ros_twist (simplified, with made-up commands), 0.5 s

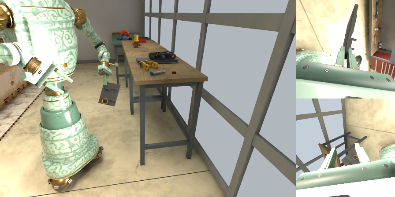R 487 -244 995, 46 55 -70, -42 -55 -72, 53. L 346 153 842, 43 -51 -75, 11 -79 60, 8. Base. Camera 1132 -686 1281, -43 79 -44, 87 49 2

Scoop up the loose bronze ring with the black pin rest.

right_twist: {linear: {x: 0.045, y: -0.053, z: 0.020}, angular: {x: 0.04, y: -0.17, z: -0.27}}
right_gripper: {position: 0.053}
left_twist: {linear: {x: 0.072, y: -0.156, z: 0.142}, angular: {x: -0.04, y: 0.00, z: -0.20}}
left_gripper: {position: 0.000}
cmd_vel: {linear: {x: 0.000, y: 0.000}, angular: {z: 0.000}}
